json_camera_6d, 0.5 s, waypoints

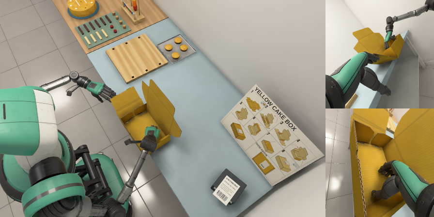R -70 165 1267, 2 48 88, 6 -88 47, 63, tips 15 8 124, 21 86 126, 4 86 125, -13 86 122, -28 90 109. L -320 -43 1338, 53 62 58, -73 -2 68, 96, tips 15 12 123, 21 -106 124, 4 -107 126, -12 -107 121, -28 -101 104. Base. Camera 1965, -1 -48 -88
{"right": {"position": [-0.070, 0.165, 1.267], "rotation": [-0.998, -0.045, 0.044, 0.060, -0.878, 0.475], "gripper": 0.063, "thumb": [0.015, 0.008, 0.124], "index": [0.021, 0.086, 0.126], "middle": [0.004, 0.086, 0.125], "ring": [-0.013, 0.086, 0.122], "little": [-0.028, 0.090, 0.109]}, "left": {"position": [-0.320, -0.043, 1.338], "rotation": [-0.434, 0.786, -0.440, -0.729, -0.018, 0.685], "gripper": 0.096, "thumb": [0.015, 0.012, 0.123], "index": [0.021, -0.106, 0.124], "middle": [0.004, -0.107, 0.126], "ring": [-0.012, -0.107, 0.121], "little": [-0.028, -0.101, 0.104]}, "base": [0.000, 0.000, 0.000]}

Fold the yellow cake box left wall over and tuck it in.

{"right": {"position": [-0.071, 0.174, 1.277], "rotation": [-0.998, -0.047, 0.034, 0.058, -0.871, 0.488], "gripper": 0.062, "thumb": [0.016, 0.010, 0.125], "index": [0.021, 0.085, 0.125], "middle": [0.004, 0.087, 0.127], "ring": [-0.013, 0.086, 0.122], "little": [-0.028, 0.090, 0.109]}, "left": {"position": [-0.272, -0.034, 1.296], "rotation": [-0.622, 0.685, -0.379, -0.665, -0.208, 0.717], "gripper": 0.096, "thumb": [0.015, 0.012, 0.123], "index": [0.021, -0.106, 0.124], "middle": [0.004, -0.107, 0.126], "ring": [-0.012, -0.108, 0.121], "little": [-0.028, -0.104, 0.102]}, "base": [0.000, 0.000, 0.000]}
